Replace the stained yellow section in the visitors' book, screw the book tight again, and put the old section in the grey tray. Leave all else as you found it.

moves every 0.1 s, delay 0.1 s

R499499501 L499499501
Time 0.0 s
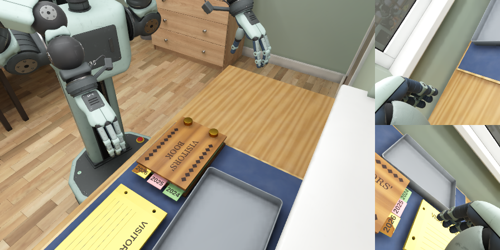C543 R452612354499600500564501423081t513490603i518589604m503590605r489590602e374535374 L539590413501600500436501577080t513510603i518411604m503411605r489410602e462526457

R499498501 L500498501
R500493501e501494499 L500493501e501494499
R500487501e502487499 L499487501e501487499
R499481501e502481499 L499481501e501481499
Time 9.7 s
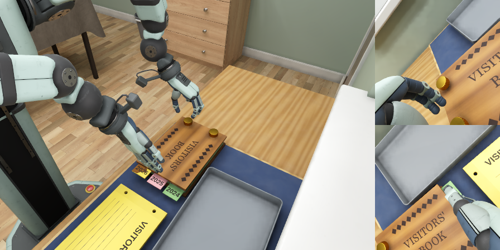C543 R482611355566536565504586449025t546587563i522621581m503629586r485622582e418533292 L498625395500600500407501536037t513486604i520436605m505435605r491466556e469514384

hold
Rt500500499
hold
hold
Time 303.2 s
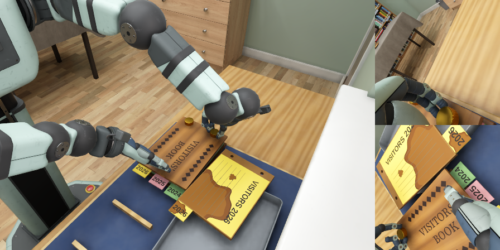C543 R483616357571503570521594474025t546587562i522621581m504629586r486619586e414551282 L518634383500600500545500411021t514476604i520442605m505443605r492466554e475549374

Rm497507486 L497499500500552499500t499489496i500507498
Rm497508484 L498499500499543500500r500500498
Rm497507486 L499499500499522500500r500500498
Rm497507489 L499499500500507499500t497488496i499509498m500505498r500500498
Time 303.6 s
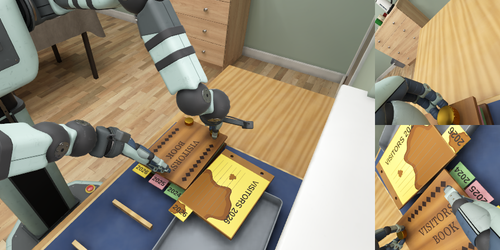C543 R483617357571503570522594474025t546587562i522621581m504629581r486619585e414551282 L518634383500600500483500402020t516476604i520442605m505445605r492466551e475535378

Rm497507491 Lt497486496i499510498r500500498
Rm497507493 Lt497484495i499510497m500506497r500500498
Rm497507493 L499499500500508500500m500506498r500499498
Rm497507493 L499499501500526500500t496485495i499511497
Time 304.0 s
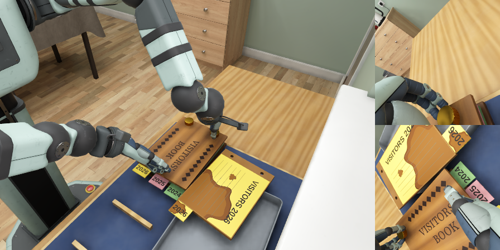C543 R483616357571503570521594474026t546587562i522621581m503629581r486619585e414551282 L518634383500600500479500402019t516475604i520442605m505445604r492466549e475534378

Rm497507493 L499499501500540500500
L499499501499544500500
Rm497506493 L499499501499536500500r500499499
L500499500499520500500
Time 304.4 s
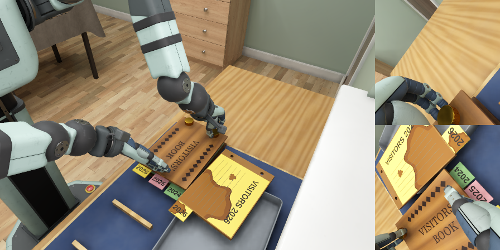C543 R483616357571504570521594474026t546587562i522621581m504630583r486619585e414551282 L517634384500600500431500427018t513475603i520441605m505447604r492465548e473526381

hold
L501499497t502487496i498512497m500501499
Rm496505493
Rm496505494r500499500 Lt501493498i499507498
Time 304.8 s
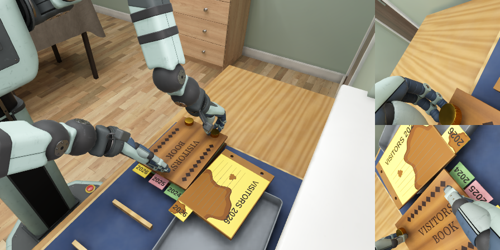C543 R483616357571504570521594473026t546587562i522621581m504630584r485619585e414551282 L517634384500600500424500435016t510473603i519441605m505448604r492464547e473525382

Rr500502497 L501499497500499499500t500499500i501501500m500501500
Lt500501500i501500500m500501500
R499501500m496505494 L501497498t500501500i501500500m500499500
R499496500 L501492498t500501500i501500500
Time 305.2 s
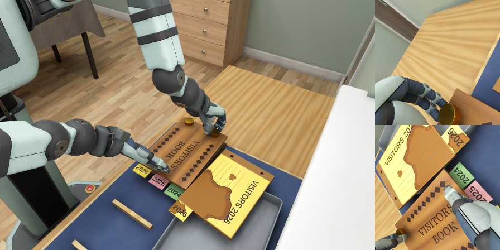C543 R483616357571504570521594473026t546587562i522621581m503630585r486619586e414551282 L517634384500600500424500435019t510475603i520439606m505447604r492464547e473525381

R499488499m497504494 L501484498500501500500t500501500i500499500m500499500
R502483494499500501500m498502496 L501481496499505500500t500504500i500496500m500497500
R511482485496501503500m502498502 L502486492499513500500t501510501i499493500m500490500r500501504
R519487477494502505500m503496505 L506493487498521500500t502510501i500495500
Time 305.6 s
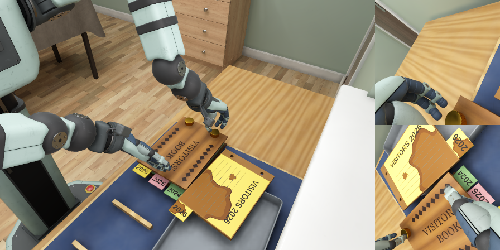C543 R486610352572509569518594470027t546587562i522621581m502632581r486619585e414545281 L519628381500600499416499446032t510481604i520434606m505439605r492465549e472519383

R526494470492503506500m503497505 L510498484497526500500i500498500m501493501r500501505
R530498466491503506500m501498504 L513499481496529501500i500501500r500501505
R531499465491503507500 L513500481497531501500t501502500
R529499466491503507500 L512499481497531500500
